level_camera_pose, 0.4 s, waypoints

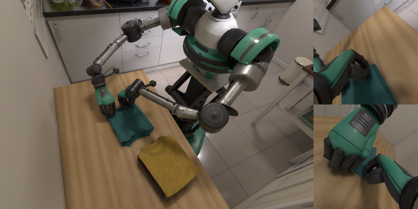R -161 685 511, 8 99 -12, 53 -14 -84, 0, tips 15 46 121, 20 54 125, 4 55 124, -13 53 122, -28 55 109. L -71 686 564, 5 99 -9, 55 -11 -83, 0, tips 16 -43 122, 21 -57 125, 4 -58 125, -13 -54 122, -28 -56 109. Base. Camera 1485, 8 76 64, 99 -11 0
R460671378508599488553486416000t500500500i500500500m500500500r500500500l500500500 L482672391505599491555489417000t500500500i500500500m500500500r500500500l500500500 B500500500

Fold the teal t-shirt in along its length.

R460671378508599489553486416000t503513495i500489496m501496500r500497500l501497500 L482672391506599491555489417000t502486494i499510496m500505498r500501500l500501500
